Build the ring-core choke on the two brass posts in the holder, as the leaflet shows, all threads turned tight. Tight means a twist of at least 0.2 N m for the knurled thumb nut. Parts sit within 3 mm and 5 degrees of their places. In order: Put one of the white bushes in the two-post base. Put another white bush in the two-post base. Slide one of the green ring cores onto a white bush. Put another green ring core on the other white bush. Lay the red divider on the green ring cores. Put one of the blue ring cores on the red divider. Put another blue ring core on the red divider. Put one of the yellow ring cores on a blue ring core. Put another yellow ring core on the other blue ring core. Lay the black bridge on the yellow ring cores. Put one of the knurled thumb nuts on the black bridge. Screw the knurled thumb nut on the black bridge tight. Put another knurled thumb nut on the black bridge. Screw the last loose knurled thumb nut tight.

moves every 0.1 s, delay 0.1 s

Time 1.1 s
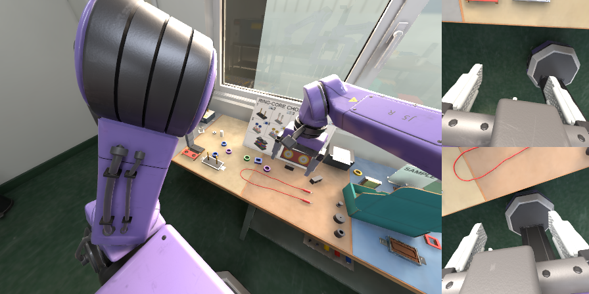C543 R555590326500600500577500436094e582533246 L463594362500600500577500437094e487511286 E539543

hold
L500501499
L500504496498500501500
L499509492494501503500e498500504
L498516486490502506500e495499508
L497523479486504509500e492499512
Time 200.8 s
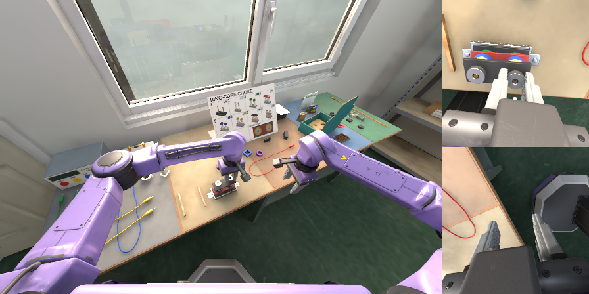C547 R568630322500600500518500402051e629581264 L511641334500600500597500525024e431585308 E500547

L500502500500570500500e502522496
L500502500500571500500
L500502500500572500500e504520496
L501502500500572500500e504520495
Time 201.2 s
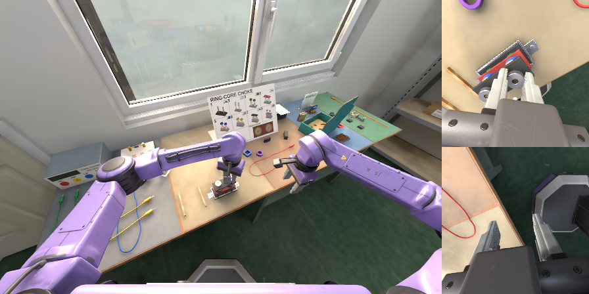C547 R568630322500600500518500402051e629581264 L511641334500600500588500453024e432590307 E500547

L501502500500572500500e505520495
L501502500500572500500e505519495
L501502500500572500500e505518495
L501502499501572500500e505519494
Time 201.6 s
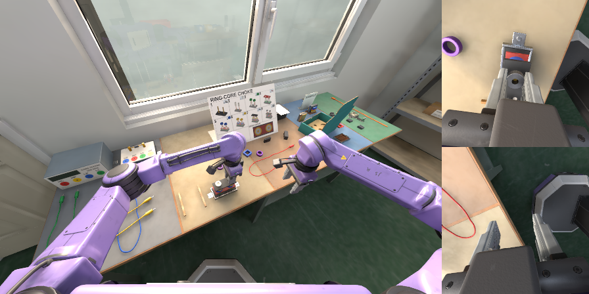C547 R568630322500600500518500402051e629581264 L511641335500600500529500404024e433596306 E500547

L501502499501572500500e505519494
L501502499500572500500e506519493
L501502499500572500500
L501502499500572500500e507518493
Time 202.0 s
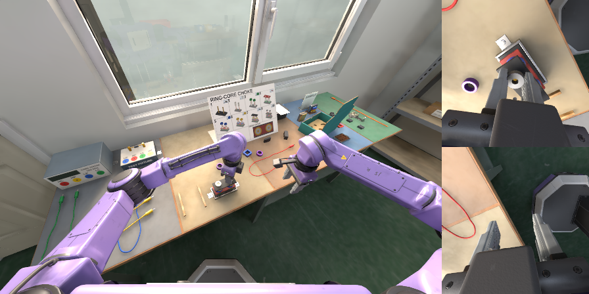C547 R568630322500600500518500402051e629581264 L511641335500600500454500411024e434601304 E500547

L501502499500572500500e507519492
L501502499500572500500
L500502499500572500500
L500502499500572500500
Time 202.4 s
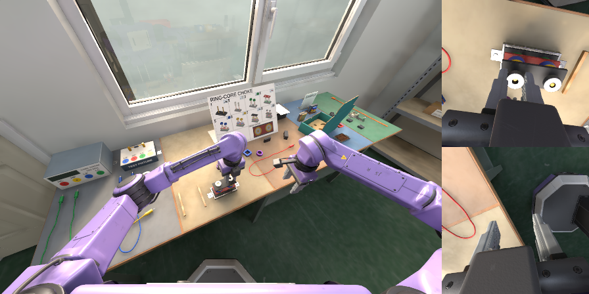C547 R568630322500600500518500402051e629581264 L511641335499600500405500470024e436606302 E500547

L500502499500572500500e500503498
L500502499500572500500
L500502499500572500500e498499500
L499502499500572500500
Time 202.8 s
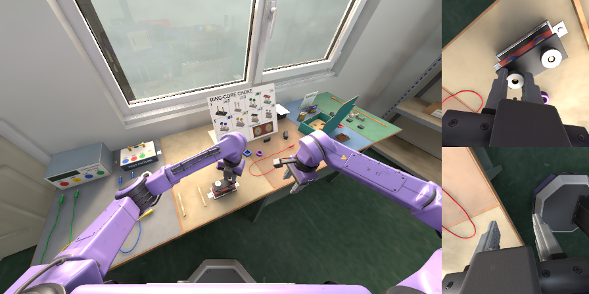C547 R568630322500600500518500402051e629581264 L511642335500600501411500545024e437608301 E500547

L499502499500572500500
L499502499500565500510e499501500
L499502499500528500509
L499502499500484500500e495490505
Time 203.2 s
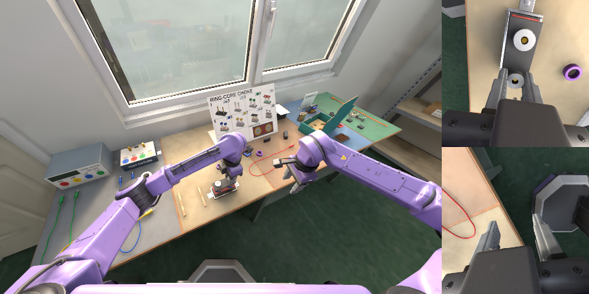C547 R568630322500600500518500402051e629581264 L511642335500600500467500594026e437608301 E500547

L500500500500449500500e494486506
L500500500499432500500
L500500501500426500500e494483507
L499500500500424500500
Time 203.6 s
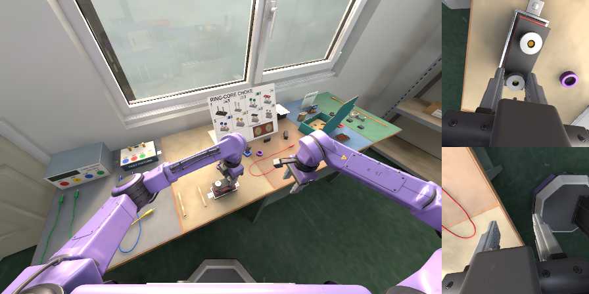C547 R568630322500600500518500402051e629581264 L511642334500600500439500580033e435604303 E500547

L499500500500424500500e495484506
L500500500500424500500
L500500500500423499500e496484505
L500500500500423499500e496485504
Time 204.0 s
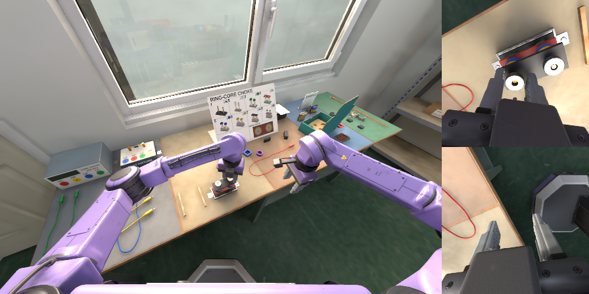C547 R568630322500600500518500402051e629581264 L511642334500600500400500509033e433598305 E500547

L500500500500423499500
L500500500500424500500e497482504
L500500500499424500500e498482504
L500500500499424500500
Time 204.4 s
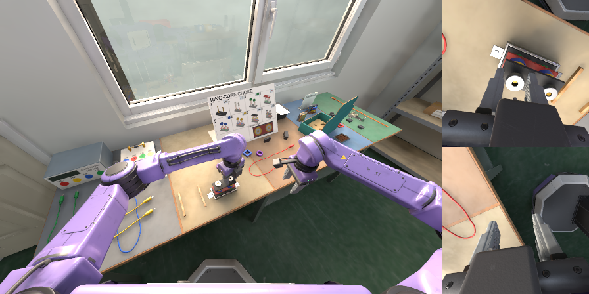C547 R568630322500600500518500402051e629581264 L511642334500600501427500432033e432593307 E500547

L499500500500423500500e499481504
L499500501500423500500e498482503
L499500500500423500500
L500500500500424499500e498483502
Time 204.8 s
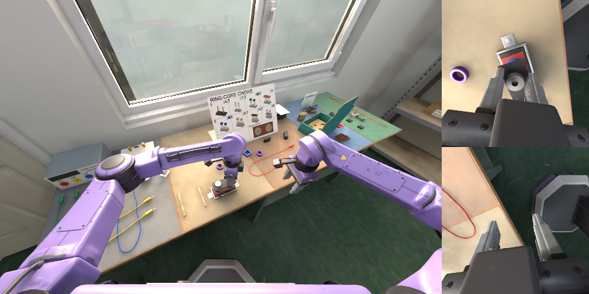C547 R568630322500600500518500402051e629581264 L511642334500600500502500400033e431587308 E500547

L500500500500424500500
L500500500500424499500e501483502
L500500500500423500500
L500500500500423500500e502482501
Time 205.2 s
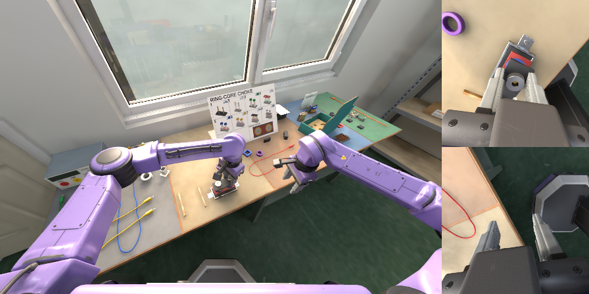C547 R568630322500600500518500402051e629581264 L511643335500600500575500434033e431581309 E500547

L500500500500423500500
L500500500500427499500e501482500
L499500500500447499500
L499500500500469499500
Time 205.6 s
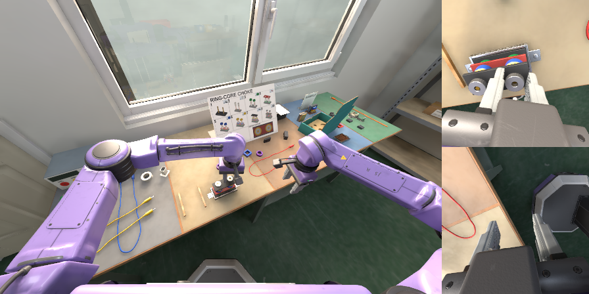C547 R568631322500600500518500402051e629581264 L511643335500600500599500511033e432574309 E500547

hold
L500500500500496500500
hold
hold
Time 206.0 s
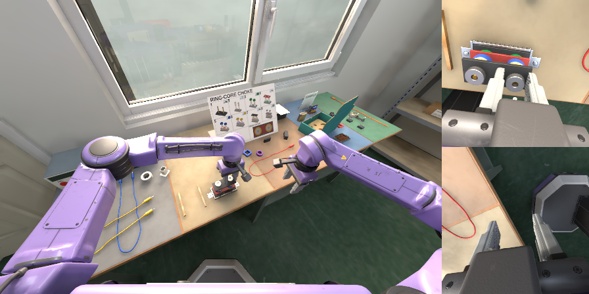C547 R568630322500600500518500402051e629581264 L511643335500600500593500538033e432572309 E500547

L500500500500523500467e498508500
L500500500500547500500
L499500500500566500500e498519500
L500500500500573500500e497522499
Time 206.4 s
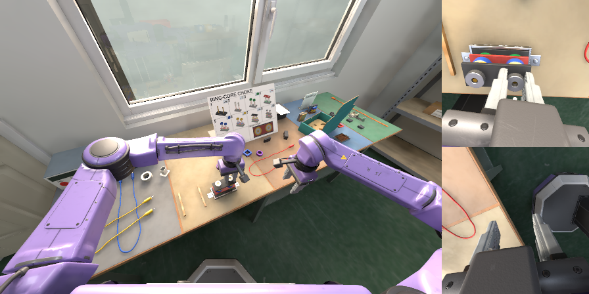C547 R568630322500600500518500402051e629581264 L511642335500600500598500520024e432574309 E500547

L500500500500575500500
L500500500500576500500e498522498
L500500500500576500500
L499500500500577500500e500521498
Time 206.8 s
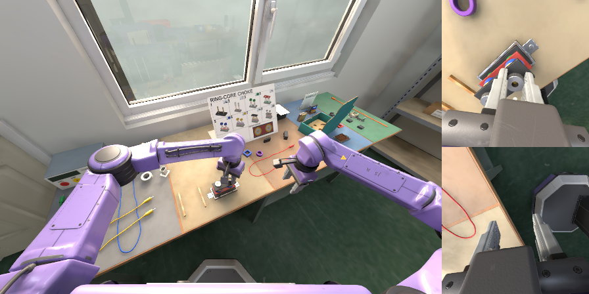C547 R568631322500600500518500402051e629581264 L511643335500600500582500443024e431581309 E500547

L499500500501577500500e499522497
L499500500501577500500
L500500500501576500500e502520497
L500500500501576500500e503519497
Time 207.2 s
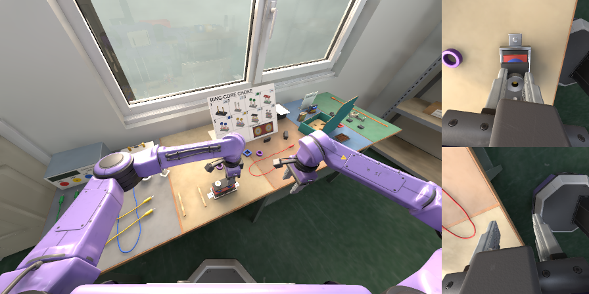C547 R568630322500600500518500402051e629581264 L511643334500600500512500401024e431587308 E500547

L500500500501576500500e503520496
L500500500501577500500e503519496
L500500500501577500500e503519495
L500500501501577500500
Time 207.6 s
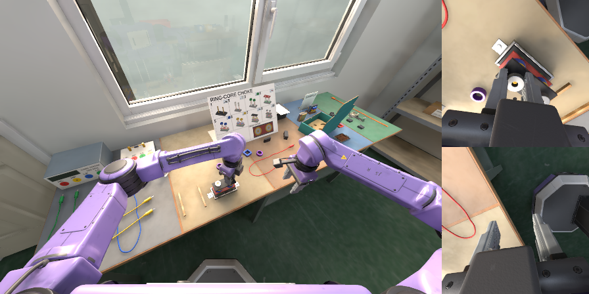C547 R568630322500600500518500402051e629581264 L511643334500600500435500424024e432593307 E500547

L500500501500577500500e504517495
L500500501500576500500e504519494
L500500501500576500500
L500500500501576500500e505519493
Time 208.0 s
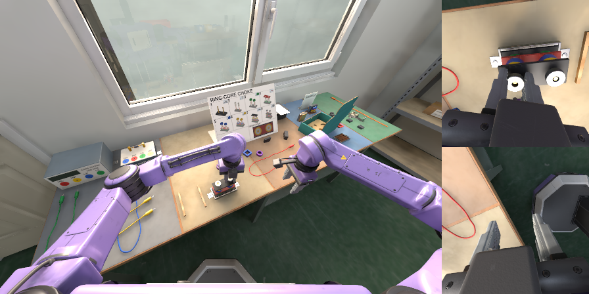C547 R568630322500600500518500402051e629581264 L511643335500600500400500498024e433598305 E500547

L500500500501577500500
L500500500500577500500e507518493
L500500501500577500500
L500500500500569500510e507517493
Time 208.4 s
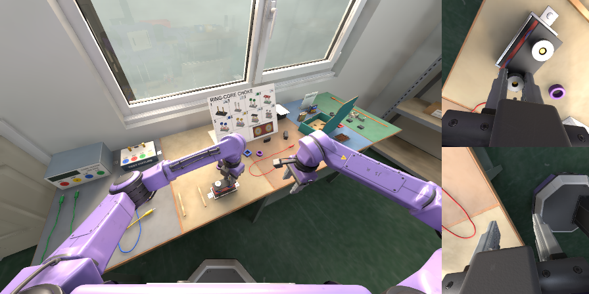C547 R568630322500600500518500402051e629581264 L511643334500600500432500573024e435604303 E500547

L500500500500530500509
L500500500500485500500e499498501
L500500500500449500500
L500500500500432500500e494485506
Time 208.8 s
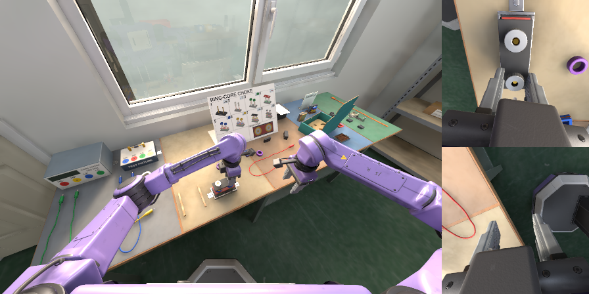C547 R568630322500600500518500402051e629581264 L511643335500600500470500596033e436606302 E500547

L500500500500426500500e494485506
L500500500500425500500
L500500500500424500500e494484505
L500499500500423500500e495484505
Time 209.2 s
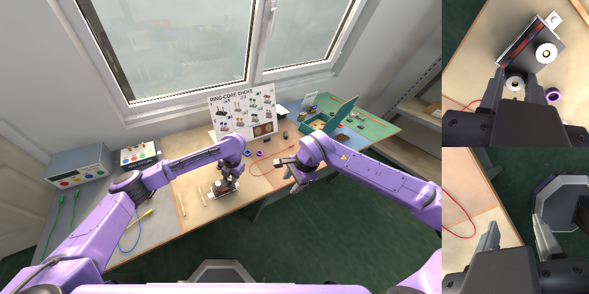C547 R568630322500600500518500402051e629581264 L511643335500600500413500549033e434601304 E500547

L500499500500423499500
L500500500500423499500e495483505
L500499500500424500500e497482505
L500500500500424500500
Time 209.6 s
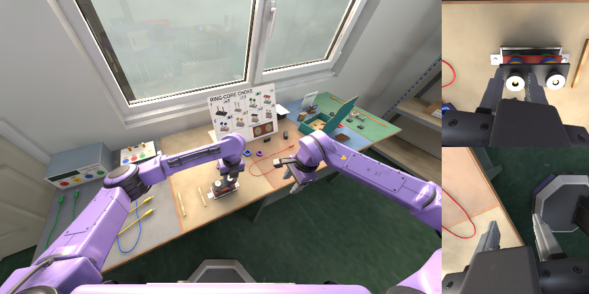C547 R568630322500600500518500402051e629581264 L511643335500600500405500467033e432596306 E500547

L500500500500424500500e498483504
L499500500500423500500
L499499500500423500500e498484503
L499499500500423500500
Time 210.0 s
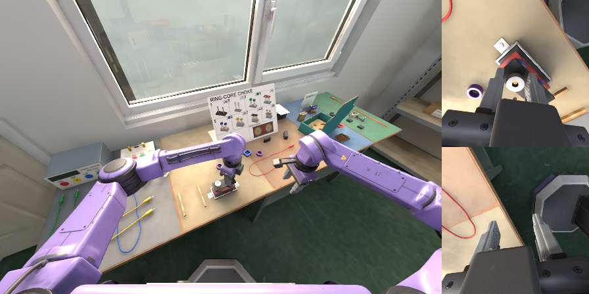C547 R568630322500600500518500402051e629581264 L511643335500600500461500408033e432590307 E500547

L500499500500424499500e499482503
L500500500500424499500e500480503
L500500500500424499500e499481502
L500499500499423500500e502481502
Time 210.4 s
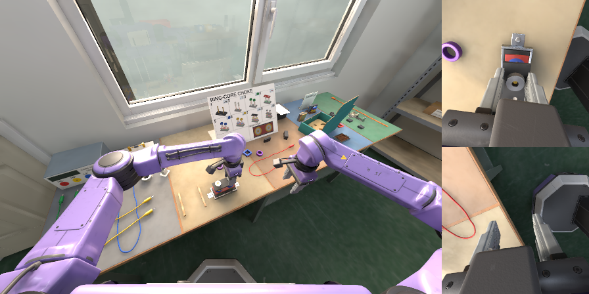C547 R568630322500600500518500402051e629581264 L511643335500600500542500409033e431584308 E500547

L500499499499423500500
L500499499500423500500e501479501
L500500500500423500500e502480500
L500500500500427499500
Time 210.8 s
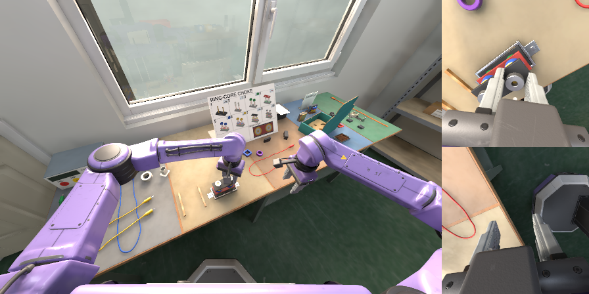C547 R568630322500600500518500402051e629581264 L511643335500600500596500471033e432577309 E500547

L500500500500447499500
L500500500500470500500e502492500
hold
L500499500500496500500
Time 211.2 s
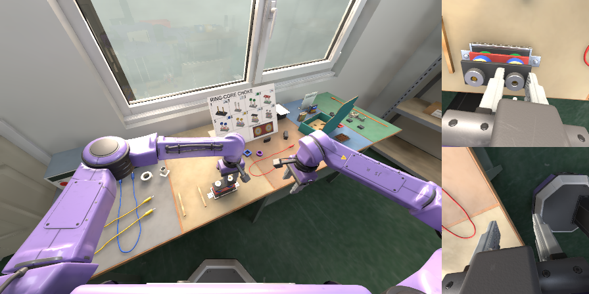C547 R568630322500600500518500402051e629581264 L511643335500600500594500534033e433572309 E500547

hold
hold
hold
L500500500500523500467e498507500
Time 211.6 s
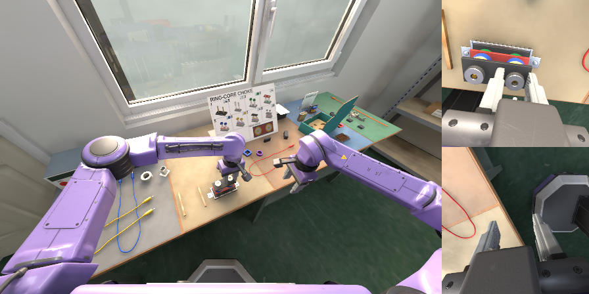C547 R568630322500600500518500402051e629581264 L511642335500600500593500537033e433572309 E500547

L500500500500547500500e497513500
L499500500500565500500e498520500
L500500500500573500500
L500500500500575500500e499523499
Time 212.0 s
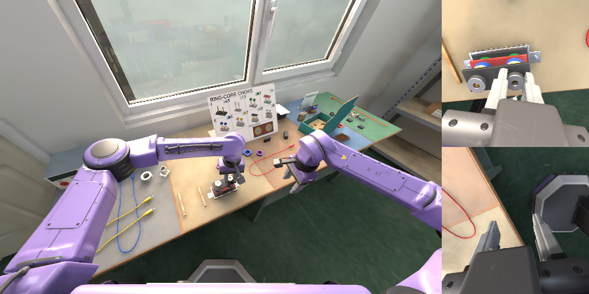C547 R568630322500600500518500402051e629581264 L511642335500600500600500501024e432575309 E500547

L500500500500576500500
L500500500500576500500e499522498
L500500500500577500500
L500500500500577500500e500521497
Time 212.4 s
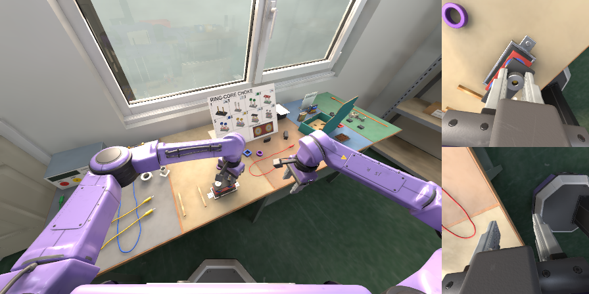C547 R568630322500600500518500402051e629581264 L511643334500600500568500427024e431582308 E500547

L500500500500577500500
L500500500500577500500e501521496
L500500500500577500500
L500500500500576500500e503521496
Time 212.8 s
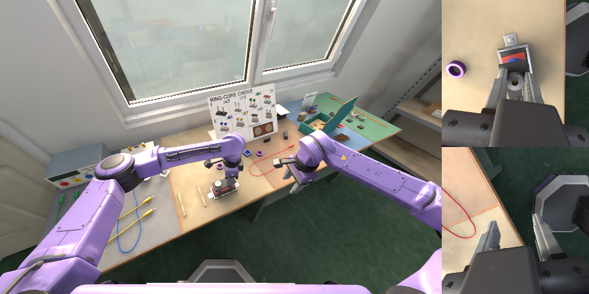C547 R568630322500600500518500402051e629581264 L511643335500600500491500400024e431588308 E500547

L500500500500576500500
L500500500500576500500e503521495
L500500500500577500500
L500500500500577500500e504520494
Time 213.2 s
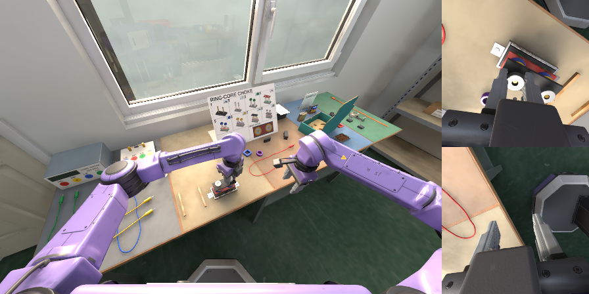C547 R568630322500600500518500402051e629581264 L511643335500600500420500440024e432594306 E500547

L500500500500577500500
L500500499500577500500e505518494
L500500499500576500500e505519493
L500500500500576500500
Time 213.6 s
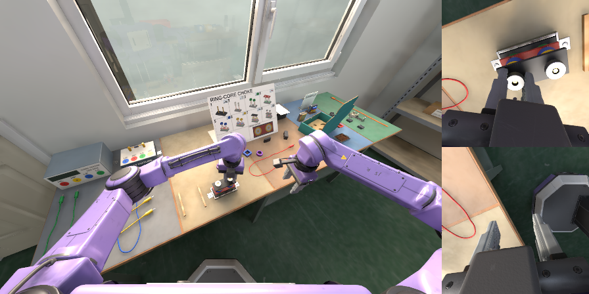C547 R568630322500600500518500402051e629581264 L511643335500600500402500519024e434599305 E500547

L500501500500576500500e506518493
L499500500500577500500e506518492
L499500500500569500510
L499500500500530500509e502508496
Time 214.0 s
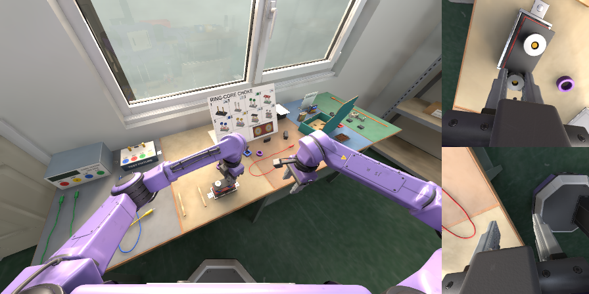C547 R568630322500600500518500402051e629581264 L511643335500600500448500586024e435605303 E500547

L500500500500485500500
L500501500500450500500e495490505
L500500500500432500500e494486506
L500500500500426500500
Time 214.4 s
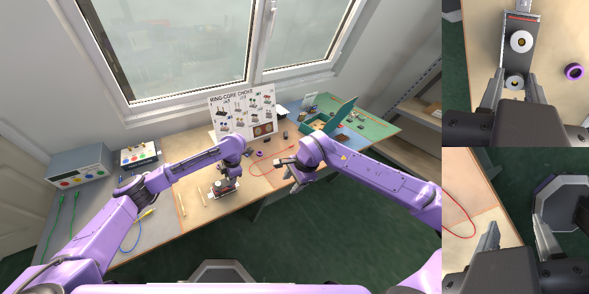C547 R568630322500600500518500402051e629581264 L511643335500600500456500590033e436605302 E500547

L500499500500424499500e494484506
L500500500500424499500
L500500500500424500500e495484505
L500500500500424500500e496484505
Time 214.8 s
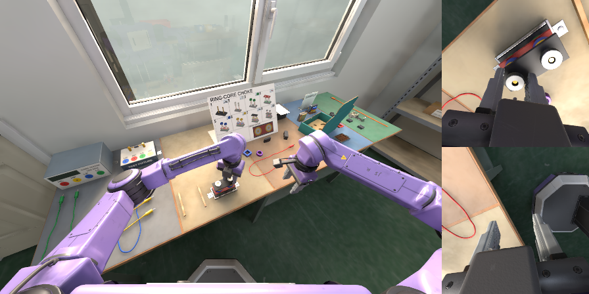C547 R568630322500600500518500402051e629581264 L511643335500600500404500529033e434600304 E500547

L500499500500423500500
L500499500500423500500e496482505
L499499500500423500500
L499500499500423499500e497484504
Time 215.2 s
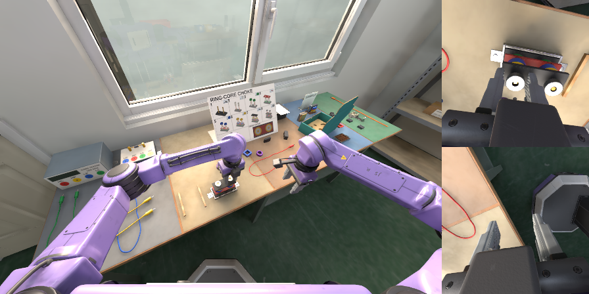C547 R568630322500600500518500402051e629581264 L511643335500600500414500449033e432594306 E500547

L500500500500423499500
L500500500500424499500e498484503
L500499500499424500500
L500499500499424500500e501482503
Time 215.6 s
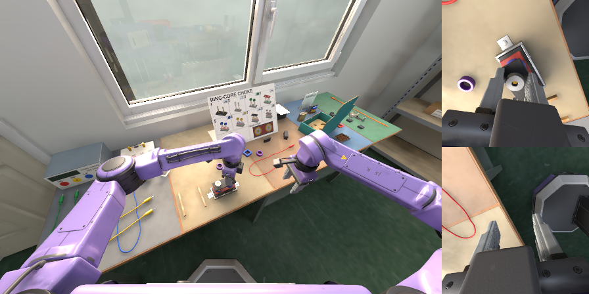C547 R568630322500600500518500402051e629581264 L511643335500600501481501402033e431589308 E500547

L500499500499423500500e499482502
L500500500500423500500
L500500500500423500500e501480502
L500500499500424500500e499481501
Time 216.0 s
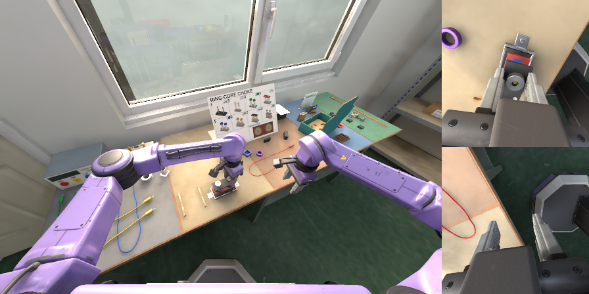C547 R568630322500600500518500402051e629581264 L511643335500600500560500420033e431583308 E500547

L499499500500424500500
L500499500500424499500e502480501
L500499500500427499500
L500500500500446500500e502488500
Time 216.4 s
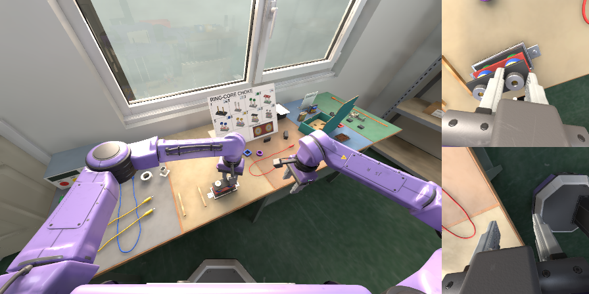C547 R568630322500600500518500402051e629581264 L511643335500600500600500491033e432576309 E500547

L499500500500469500500
hold
hold
hold
